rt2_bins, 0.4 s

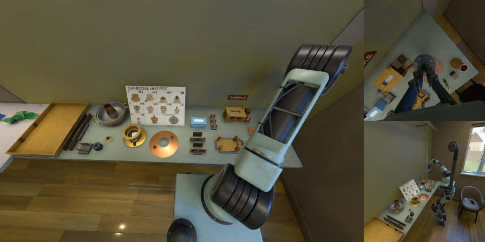R 516 -405 920, 0 0 -100, -49 -87 0, 10. Base. Camera -8 139 1493, 58 3 -81, 5 -100 0

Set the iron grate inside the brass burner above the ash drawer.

0 128 128 128 128 128 128 253 118 177 128
